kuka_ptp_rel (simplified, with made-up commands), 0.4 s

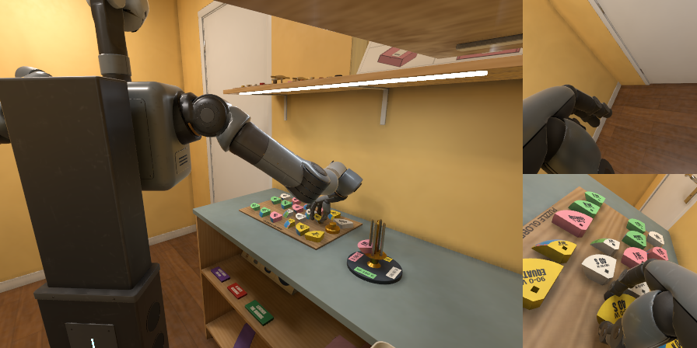R joints -6 54 12 75 89 -68 -62, 431 -565 33, -2 7 -100, 83 56 2, 59, tips 18 45 121, 27 89 125, 6 153 101, -17 93 121. L joints -30 75 55 131 84 -82 23, 416 443 408, 0 -1 -100, -100 -1 0, 96, tips 17 13 122, 29 -106 123, 6 -107 125, -18 -107 121. Torso joints 751. Base. Camera -580 -383 495, 97 6 -25, 6 -100 -1

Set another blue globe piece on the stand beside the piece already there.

R: PTP_REL {A1 -8.24, A2 1.81, A3 6.20, A4 10.47, A5 -0.71, A6 1.80, A7 10.88}
R: GRIP(44.4)
L: PTP_REL {A1 -0.04, A2 -0.17, A3 0.16, A4 0.12, A5 0.02, A6 -0.11, A7 -0.04}
